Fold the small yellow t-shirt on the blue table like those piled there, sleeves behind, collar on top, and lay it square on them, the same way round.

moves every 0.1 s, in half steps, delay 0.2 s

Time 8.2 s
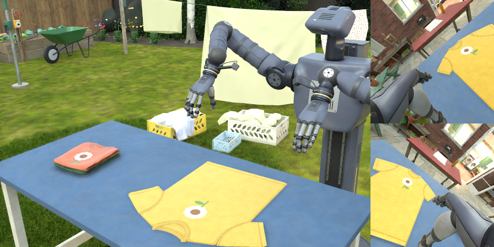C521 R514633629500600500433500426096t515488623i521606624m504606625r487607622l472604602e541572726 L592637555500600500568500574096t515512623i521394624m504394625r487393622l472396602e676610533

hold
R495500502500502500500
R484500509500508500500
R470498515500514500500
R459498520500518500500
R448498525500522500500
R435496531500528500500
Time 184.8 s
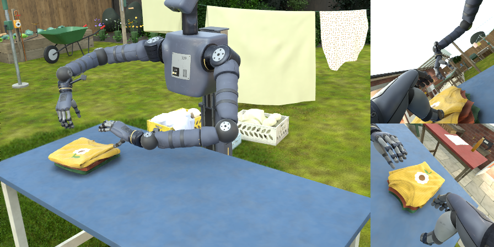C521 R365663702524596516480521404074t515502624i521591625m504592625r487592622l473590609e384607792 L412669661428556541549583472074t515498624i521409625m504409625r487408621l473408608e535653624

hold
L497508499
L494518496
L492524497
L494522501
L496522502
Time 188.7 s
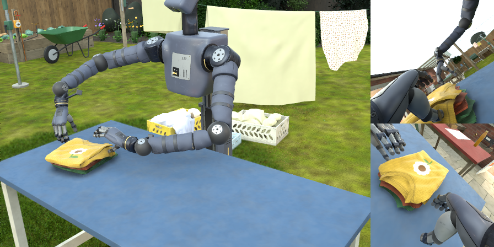C521 R358682701524596517480521404074t515502624i521591625m504592625r487592622l473590609e384615786 L405676664428556541548583472074t515498624i521409625m504409625r487408621l473408608e528657629

R505514496e501504497
R508510494e502506499
R511508495
R508502494
R507500497
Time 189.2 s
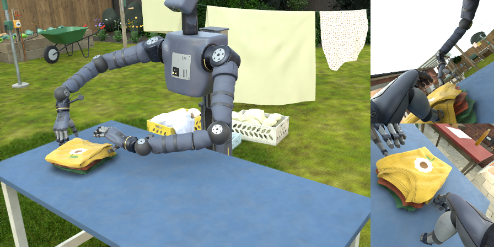C521 R359687700524596517480521404074t515502624i521591625m504592625r487592622l473590609e384616785 L405676664428556541548583472074t515498624i521409625m504409625r487408621l473408608e528657629

R505500498
hold
hold
L498498501
L495496504
L493494505
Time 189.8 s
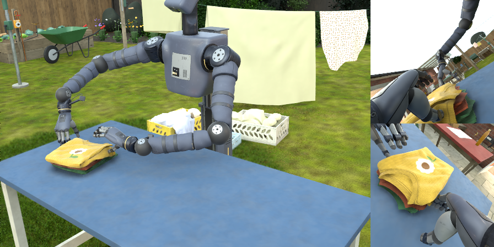C521 R361687699524596516480521404074t515502624i521591625m504592625r487592622l473590609e383616784 L405676664428556541548583472074t515498624i521409625m504409625r487408621l473408608e528657629

L493494503t500500501
L493496503
L493500505
L495500504t500499500
Lt501498500
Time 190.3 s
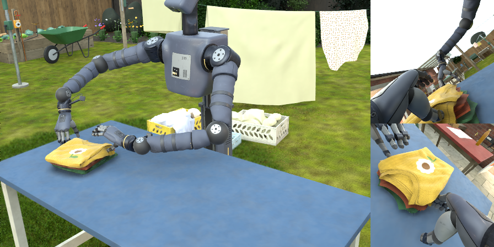C521 R361687699524596516480521404074t515502624i521591625m504592625r487592622l473590609e383616784 L404675665428556541548583472075t515499624i521409625m504409625r487408621l473408608e526657629

Lt501497500
Ri501500501
Lt500497500
Lt500497500
Ri501500500 Lt500497500
hold
R502502499 L500498500
R505500498 L500496500
R507500497i501501500
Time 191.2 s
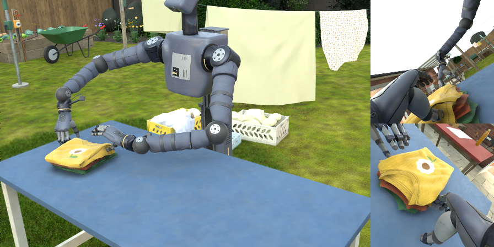C521 R361687699524596516480521404074t515502624i521591626m504592625r487592622l473590609e383616785 L403675666428556541548583472074t515497624i521409625m504409625r487408621l472408608e525657629

R509500496 L500498500
R509500496i502502499 Lt500499501
R509500496 L500500500
R509500496 L500502500
R509500496
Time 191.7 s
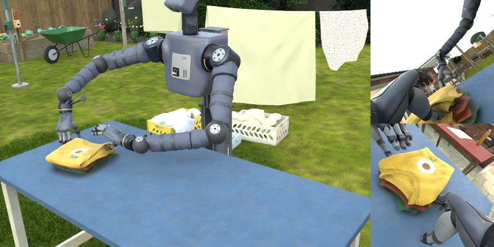C521 R363687698524596516480521404074t515502624i521591625m504592625r487592622l473590609e384616785 L403674666428556541548583472073t515496625i521409625m504409625r487408621l472408608e525656629

R509500496i500501500 L500502500t500501500
R511500495
R511500495 Lt500502499
R509500496
R507500497i501502500 L500502500t500502499
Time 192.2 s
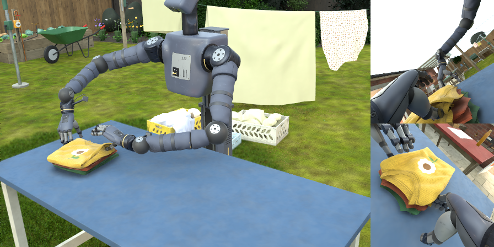C521 R365687697524596516480521404074t515502624i521591625m504592625r487592622l473590609e384616785 L403675666428556541548583472072t515496625i521409625m504409625r487408621l472408608e525657629

R507500497
R507500497 Lt500502500
Ri502503500 L500502500500500500500
Lt500503500
hold
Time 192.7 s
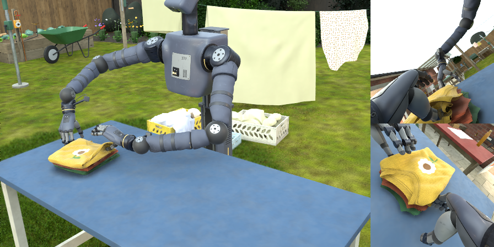C521 R366687697523596516480521404074t515502624i520591625m504592625r487592622l473590609e384616785 L403675666428556541549583472073t515497624i521409625m504409625r487408621l472408608e525656629

R503500497
L500500500
Ri503503501 L498496501
L498494501
L500492500
L503490497
Ri501501499 L507490495
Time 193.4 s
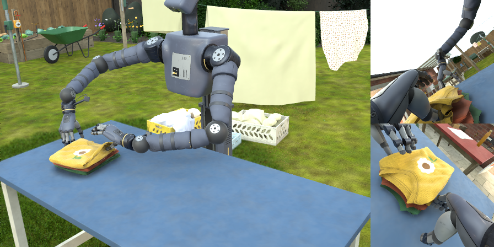C521 R367687696524596516480521404075t515502624i522592626m504592625r487592622l473590609e384616785 L403674666428556541549583472076t515499624i521409625m504409625r487408621l472408608e525656629

L508492494t500499500
Ri500501499 L513492494t500498500
L516492493
Ri499501499 L516494491
Ri499500500 L516496491
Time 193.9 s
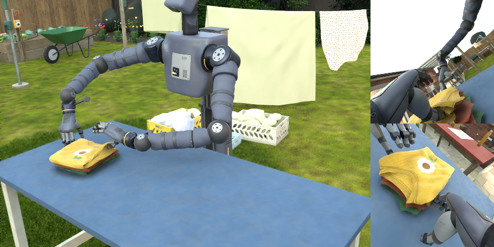C521 R367688696524596516480521404075t515502624i523592625m504592625r487592622l473590609e384616784 L405671664428556541548583472075t515499624i521409625m504409625r487408621l472408608e527655627

L514498492
Ri499499500 L512500493
hold
L502498499
hold
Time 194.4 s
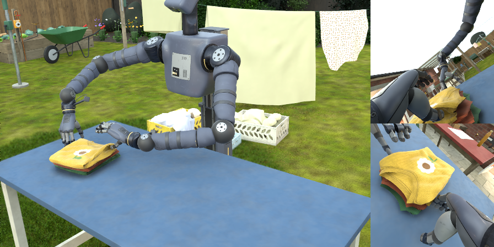C521 R367687696524596516480521404075t515502624i521592625m504592625r487592622l473590609e384616784 L409671662428556541548583472074t515498624i521409625m504409625r487408621l472408608e531654625

hold
L507498497494500492500
L512496493490500482500
L513496490489500479500
L514498492489500479500
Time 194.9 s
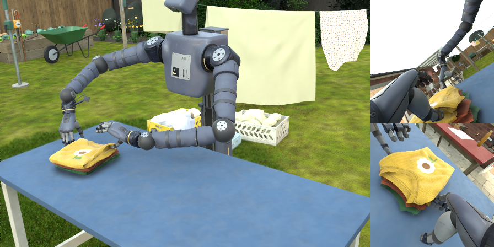C521 R367687696524596516480521404075t515502624i521592625m504592625r487592622l473590609e384616784 L410670662431560540552580470074t515498624i521409625m504409625r487408621l472408608e532652623

L512498493489500479500
L511498495488500477500
L509498496487502475500
L507500495485502476500
L505500496485500476500
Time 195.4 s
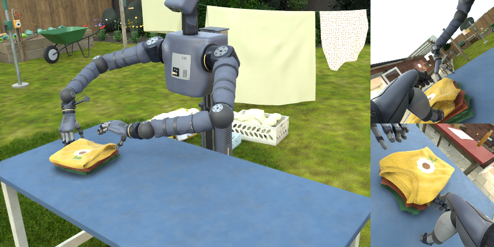C521 R367687696524596516480521404075t515502624i521592625m504592625r487592622l473590609e384616784 L414671660445577532567564462074t515498624i521409625m504409625r487408621l472408608e529632610

L505502498486500473500
L505502498485500471500
L505504498484500474500
L503506497485500476500
L502508499487500480500
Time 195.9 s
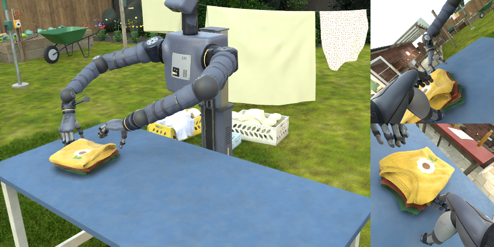C521 R367687696524596516480521404075t515502624i521592625m504592625r487592622l473590609e384616784 L416672658465592520580540455074t515498624i521409625m504409625r487408621l472408608e515603605

L500510500490500482500
L500512500491502484500
L500514500493502488500
L500514500493500490500
L500516500494500492500
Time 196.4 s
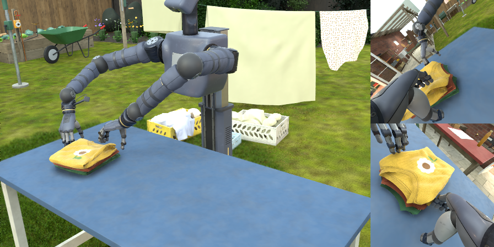C521 R367687696524596516480521404075t515502624i521592625m504592625r487592622l473590609e384616784 L417675657482598511585521451074t515498624i521409625m504409625r487408621l472408608e502584611

L500516500495500493500
L501516502
L500514500
L502514499
L502512499
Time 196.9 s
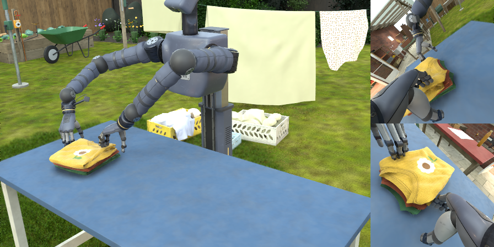C521 R367687696524596516480521404075t515502624i521592625m504592625r487592622l473590609e384616784 L417679657488599507586514451074t515498624i521409625m504409625r487408621l472408608e496581615

L500508500
hold
hold
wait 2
L500504500
hold
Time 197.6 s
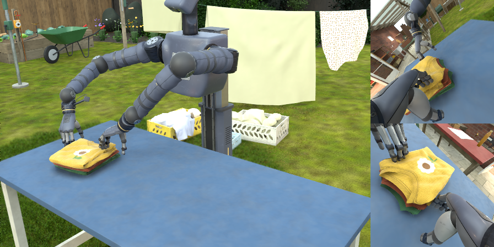C521 R367687696524596516480521404075t515502624i521592625m504592625r487592622l473590609e384616784 L417681657487599507586514451074t515498624i521409625m504409625r487408621l472408608e495583615

L500504500
hold
hold
L500498500
L500494500m499499500
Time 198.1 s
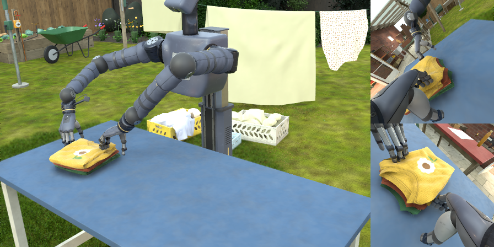C521 R367687696524596516480521404075t515502624i521592625m504592625r487592622l473590609e384616784 L417682657487599507586515450074t515498624i521409625m504409625r487408621l472408608e495584615

L500494500i501500500
hold
hold
R492498506t500496500i500503500m500504500r500504500l499506498 L504488498t500504500i500496500m500496500r500497500l500496498
R482496510t500488499i500508501m500512500r500512500l499513494 L505478496t500512500i499491501m500486500r500491500l500490495
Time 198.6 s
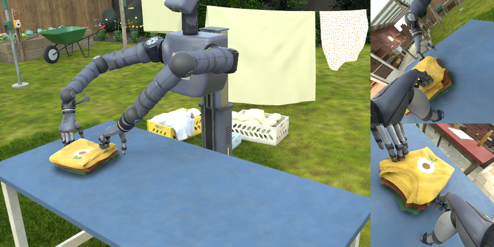C521 R367687696524596516480521404075t515502624i521592625m504592625r487592622l473590609e384616784 L417681657487599507586514451074t515498624i521409625m503408625r487408621l472408608e495583615

R481494512t500486499i500513499m500514500 L507472497t500514499i499486499m500485500r500489501l500490495
R487490510i500510499r500508500l499509495 L508472499499498498500m501490500l499491496
R489482509r500505500 L506472499499494498500r500494500l499493497
R491474508r500503500 L508474503500492496500l499495497
R493466510 L511474506498488495500
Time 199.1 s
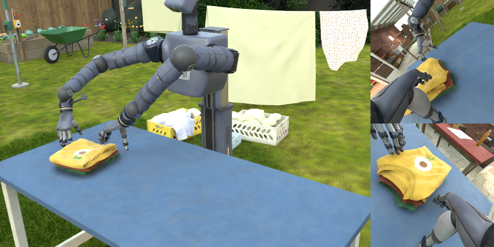C521 R363686699524596516481521404096t515488623i521605624m504606625r487605622l473601604e384616785 L419675656488599506586514452096t515512623i521395624m504393625r487396622l473400604e497577615

R495460509 L513472510498484495500r500499500
R497458508 L513472510498480495500
R497458508 L513472510497480493500l500501501
R497460508 L513474510497480493500
R497462508 L513476510497480493500l500500501
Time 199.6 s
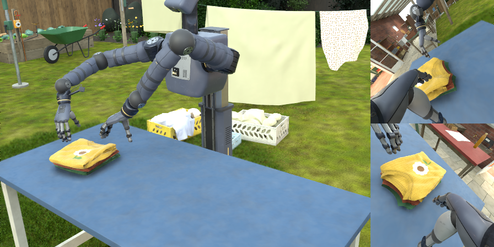C521 R361676701523596516480521404096t515488623i521606624m504606625r487607622l472601604e384612788 L422668658492600503593509465096t515512623i521394624m504393626r487393622l472396602e495564621

R498464510500500500500 L514476511499480492500
R499466512 L514474511499482492500e495458539
R501466513498500501500 L515476513499482492500e500462535
R503468512e503482516 L517476514500480491500l500498499
R504470514498500501500 L517478514500480491500
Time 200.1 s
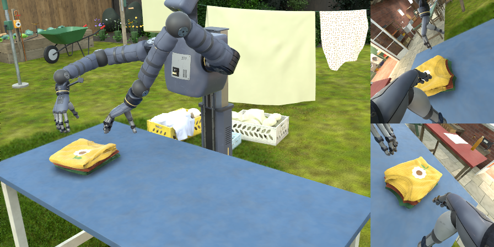C521 R360666704523596516480521404096t515488623i521606624m504606625r487607622l472601604e384609791 L426661661499600501598501482096t515513623i521394624m504393626r487393622l472397603e493550633

R505470515 L517478514500480491500e499462546
R505470515498500501500 L516478517500480491500e500466544
R504470514 L518480516501480493500
R506472515498500501500 L517482514503480492500
R506474515 L517482514502480490500e503468556
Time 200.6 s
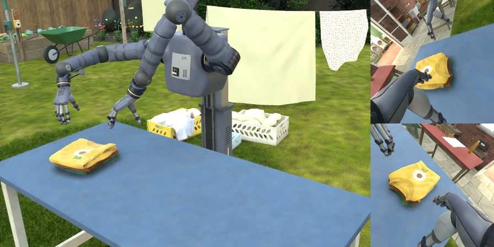C521 R361657708522596514480519404096t515488623i521606624m504606625r487607622l472601604e385605796 L431655665507600502600493502096t515513623i521394624m504393626r487393622l472396602e493540645

R506476515498500501500 L515482515502480490500e504472555
R506476515498500501500 L516482517503482492500e503472557
R506476515498500501500 L517484514503482492500e504474564
R505478511498500501500 L515486513504484494500e503478562
R505488507 L508492508501490497500e502488540
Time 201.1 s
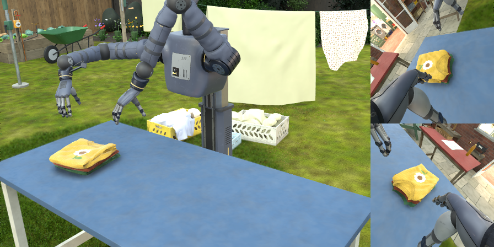C521 R363650712521597512480517404096t515488623i521606624m504606625r487607622l472601604e387602801 L436650669514599506597485520096t515513623i521394624m504393626r487393622l472396602e494532660

Le500496515
Le499500503
hold
hold
hold
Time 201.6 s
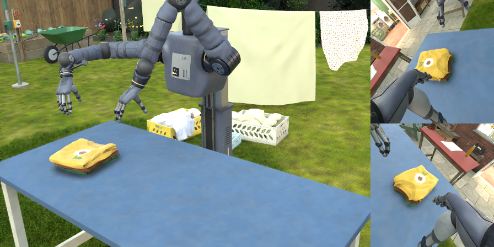C521 R364648713521597512480516403096t515488623i521606624m504606625r487607622l472602604e388601803 L437648670515599508595483526096t515513623i521394624m504393626r487393622l472396602e494529668

L503498501
L503500501e500498504
L501500502502500499500e499500503
hold
L500500500
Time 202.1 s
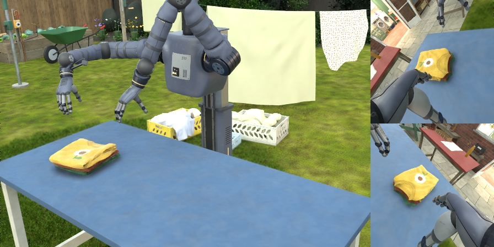C521 R364648713521597512480516403096t515488623i521606624m504606625r487607622l472602604e388601803 L437648671515599508595483526096t515513623i521394624m504393626r487393622l472396602e494529668

hold
R497502488499498503500
R490506467500494504500
R485510452499490507500
R484512444499488507500
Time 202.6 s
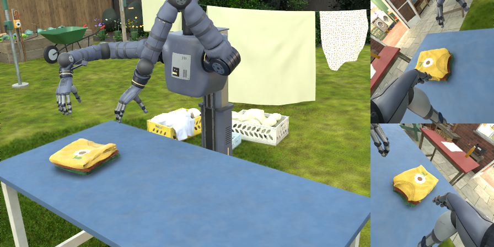C521 R363649711520597512481516403096t515488623i521606624m504606625r487607622l472602604e388602802 L437648671516598508595483526096t515513623i521394624m504393626r487393622l472396602e494529668

R483512442499488507500
R483514442497488508500
R485516441496488506500
R484518439496490506500
R484518439497490508500
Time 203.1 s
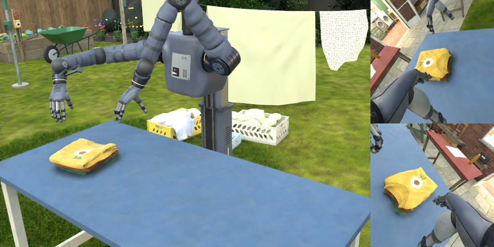C521 R358652696513598512491513401096t515488623i521606624m504606625r487607622l472602603e383605788 L437648671516598508595483526096t515513623i521394624m504393626r487393622l472396602e494529668

R484520439496488506500
R484520439496488506500e492506438
R484522439498490505500l500502499
R485522437495492504500
R485524437495490502500
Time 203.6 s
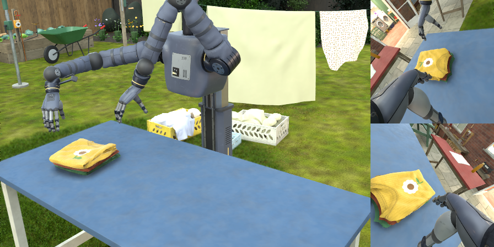C521 R353658679506599510501510401096t515488623i521606624m504606625r487607622l472603603e380609772 L437648671516598508595483526096t515513623i521394624m504393626r487393622l472396602e494529668

R484524435495490502500
R484526435495490502500
R487526436495492502500
R487528440495492502500
R491530449496494502500
